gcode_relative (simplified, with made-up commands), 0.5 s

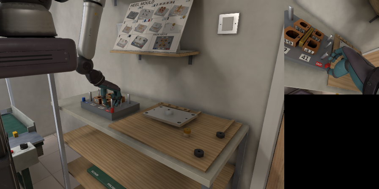R 369 188 80, 4 -2 -100, 100 3 4, 26, tips 15 26 124, 24 67 125, 6 67 125, -10 41 65, -22 40 59. Base. Camera -9 -557 380, 58 76 -29, 80 -60 -1

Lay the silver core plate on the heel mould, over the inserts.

G91 G1 X5.1 Y-3.3 Z7.0 A0.0 B0.0 C1.5 S29.4
M100 (thumb) -0.1 -5.7 0.0
M100 (index) 0.0 6.5 0.0
M100 (middle) 0.0 6.5 0.0
M100 (ring) 0.0 -1.1 -0.6
M100 (little) 0.2 -0.5 1.1
